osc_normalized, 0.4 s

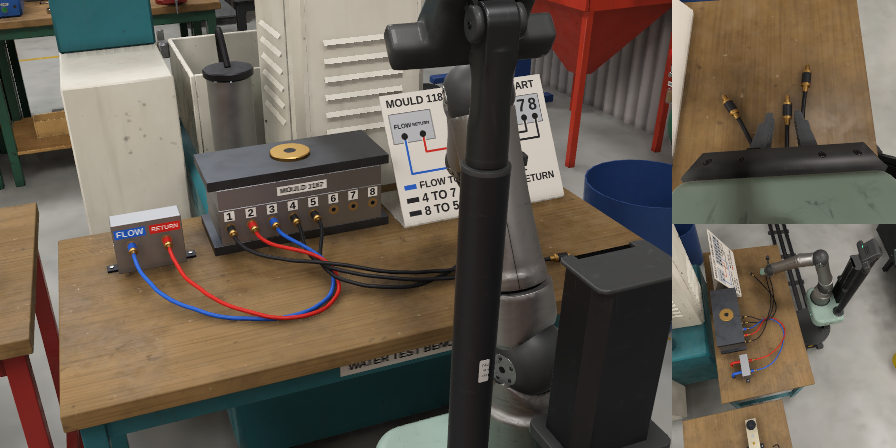R 443 -231 63, 4 -57 -82, -100 -7 0, 29. Camera -698 524 774, 85 -28 -46, -32 -95 -3

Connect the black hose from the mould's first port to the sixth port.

[-0.005, -0.021, -0.012, 0.003, -0.001, -0.018, 0.48]
